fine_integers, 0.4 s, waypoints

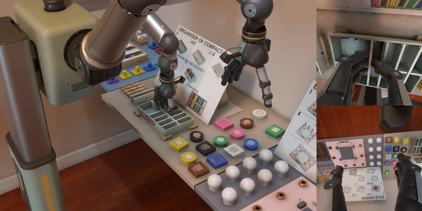R 390 -502 425, 0 0 -100, 0 100 0, 126, tips 0 -75 145, 23 74 147, 0 74 147, -23 74 147. L 457 34 42, 0 12 -99, 1 -99 -12, 0, tips 0 11 144, 23 -6 146, 0 -6 146, -23 -6 146. Base. Camera -323 -1212 1020, 43 72 -55, 85 -53 -3
38990,-50207,42470,-8,-31393,-38,12610,0,-7532,14508,2303,7366,14673,0,7366,14673,-2303,7366,14673,45745,3433,4221,-30167,-183,42,0,0,1083,14384,2303,-580,14557,0,-590,14578,-2303,-586,14609,0,0,0

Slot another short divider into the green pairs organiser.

38985,-50228,42463,-8,-31395,-43,12610,0,-7528,14510,2303,7360,14675,0,7360,14675,-2303,7360,14675,45745,3438,4041,-30169,-165,58,0,0,1186,14386,2303,-580,14655,0,-691,14585,-2303,-689,14612,-7,-21,-3
